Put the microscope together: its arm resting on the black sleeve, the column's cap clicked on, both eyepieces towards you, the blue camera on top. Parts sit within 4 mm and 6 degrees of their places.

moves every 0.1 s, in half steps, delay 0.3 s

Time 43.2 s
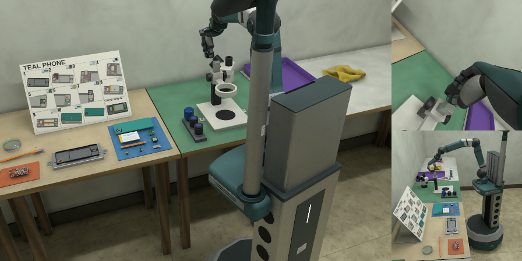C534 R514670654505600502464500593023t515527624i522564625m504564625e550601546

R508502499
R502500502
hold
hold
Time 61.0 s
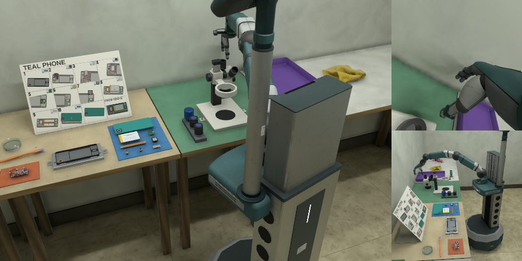C534 R535695713500600500490500600084t515497624i521596626m504596625e550636596

R506514487
R505490493
R502476502
R499466504
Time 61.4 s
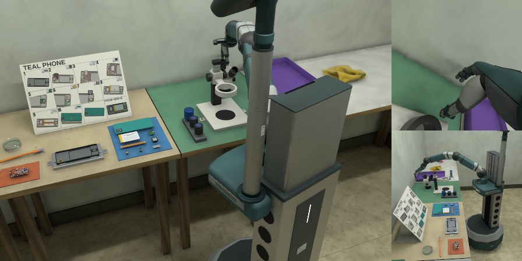C534 R535706712500600500490500600084t515497624i521596626m504596625e549637597

R498460502
R498456500
R498456500
R492450499500498500500
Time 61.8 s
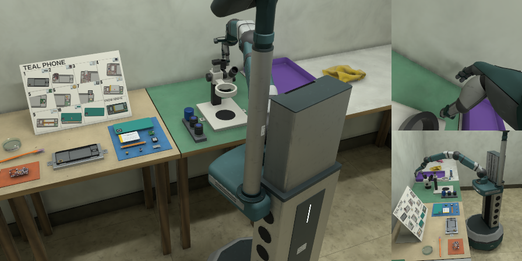C534 R535702712500600500491500600084t515497624i521596626m504596625e550636596

R481444495500496500500
R456446489500492500500
R433458485500490500500
R422488483500488500500
